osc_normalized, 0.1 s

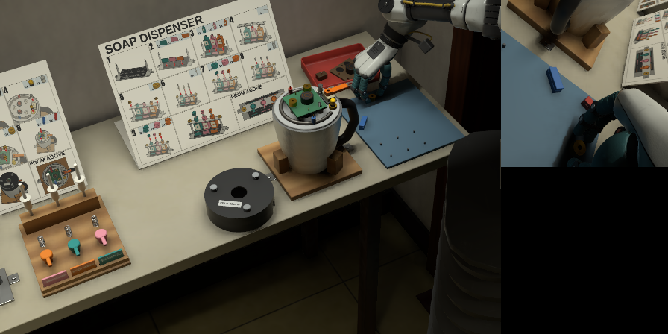R 320 -594 825, 0 -1 -100, 81 59 -1, 25, tips 15 27 124, 24 67 125, 7 67 125, -10 40 66, -22 39 59. Base. Camera 202 1001 2150, 19 -69 -70, -98 -20 -7

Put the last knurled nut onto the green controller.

[-0.005, 0.002, -0.012, 0.000, 0.000, 0.000, 0.61, 0.000, 0.034, 0.000, 0.001, -0.035, 0.000, 0.000, -0.031, -0.001, 0.000, 0.000, 0.000, 0.000, 0.000, 0.000, 0.000, 0.000, 0.000]
